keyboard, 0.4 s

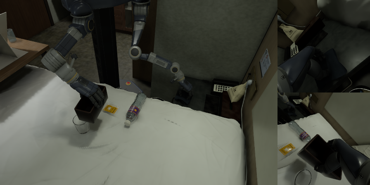R -205 609 599, 0 100 0, 98 0 -17, 71, tips 22 4 124, 20 92 125, 3 90 126, -13 89 122, -28 93 108. L 355 974 1012, 0 100 0, -86 0 51, 42, tips 15 -19 124, 21 -77 125, 4 -74 125, -13 -73 122, -28 -73 110. Base. Camera 1481, 1 68 73, 100 -1 0

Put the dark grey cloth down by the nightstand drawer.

R> x15 thumb -2 -2 2 index 0 1 0 middle 0 1 1 L> r8 x6 thumb 1 -14 -1 index 0 4 0 middle 0 3 0 ring 0 3 0 little 1 1 0
